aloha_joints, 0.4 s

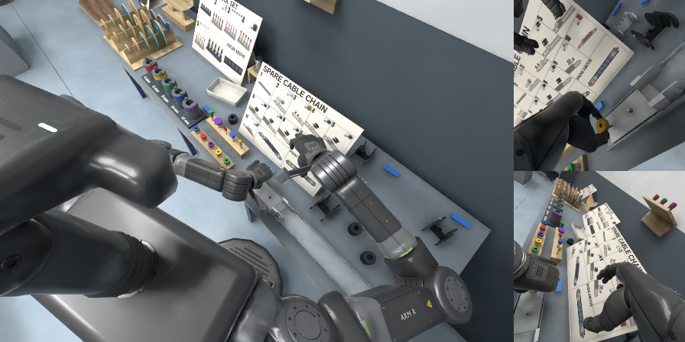R joints 52 45 -55 129 47 -70 32, 410 -80 208, 14 11 -98, 76 63 17, 76, tips 15 1 124, 24 92 126, 7 92 125, -10 41 66, -22 39 60. L joints 41 22 -79 120 5 -98 56, 348 26 55, 9 25 -97, -94 34 0, 12, tips 15 -27 124, 15 -64 125, 7 -45 63, -10 -43 56, -22 -42 51. Torso joints 396. Base. Camera 48 -163 817, 39 25 -88, 49 -87 -3
[0.708, 0.379, -1.384, 2.101, 0.086, -1.719, 0.976, 0.13, 0.015, -0.027, 0.124, 0.015, -0.064, 0.125, 0.007, -0.045, 0.063, -0.010, -0.043, 0.056, -0.022, -0.042, 0.051, 0.903, 0.790, -0.967, 2.246, 0.824, -1.215, 0.565, 0.79, 0.015, 0.001, 0.124, 0.024, 0.092, 0.126, 0.007, 0.092, 0.125, -0.010, 0.041, 0.066, -0.022, 0.039, 0.060, 0.396, 0.000, 0.000, 0.000]

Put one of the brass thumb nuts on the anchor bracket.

[0.705, 0.382, -1.387, 2.093, 0.082, -1.708, 0.976, 0.00, 0.015, -0.033, 0.123, 0.016, -0.058, 0.124, 0.007, -0.044, 0.065, -0.011, -0.043, 0.057, -0.021, -0.041, 0.052, 0.902, 0.790, -0.967, 2.246, 0.824, -1.215, 0.565, 0.80, 0.015, 0.001, 0.124, 0.024, 0.092, 0.126, 0.007, 0.092, 0.125, -0.010, 0.041, 0.066, -0.021, 0.039, 0.060, 0.396, 0.000, 0.000, 0.000]
